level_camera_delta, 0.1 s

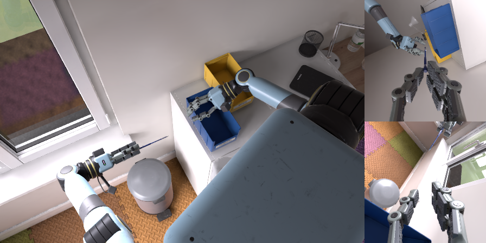R 19 998 566, -82 47 -33, -57 -72 40, 23. L -171 983 433, 84 16 52, -35 89 28, 6. Camera 1171, -1 88 48, 100 2 0

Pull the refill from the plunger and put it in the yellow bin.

R466496465479512506500 L510501503511498501494
